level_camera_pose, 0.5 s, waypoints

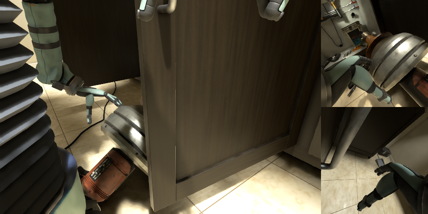R 36 -5 182, 0 100 0, 98 0 -20, 81, tips 13 -10 103, 18 89 104, 3 90 105. L -192 293 576, 28 92 -28, -87 11 -48, 81, tips 13 11 103, 17 -101 98, 3 -102 101. Camera 494, -1 42 91, 100 3 0
R509499295500600500598500480081t500500500i500500500m500500500 L452573394528592472413511452081t500500500i500500500m500500500

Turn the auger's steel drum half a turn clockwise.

R509499296500600500598500480081 L453569387522595478415508449079t500499500i501526509m501526506
